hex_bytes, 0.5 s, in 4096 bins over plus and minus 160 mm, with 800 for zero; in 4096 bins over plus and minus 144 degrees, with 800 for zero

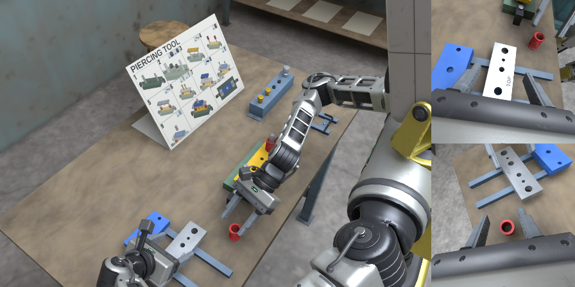R 48 802 471, -57 67 -47, -64 0 77, 53. L -99 812 410, 45 64 62, 82 0 -58, 78. Base. Camera 879, 0 73 68, 100 0 0

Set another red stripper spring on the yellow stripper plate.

67F7FF9538007F880089180080080080080080049C800800800
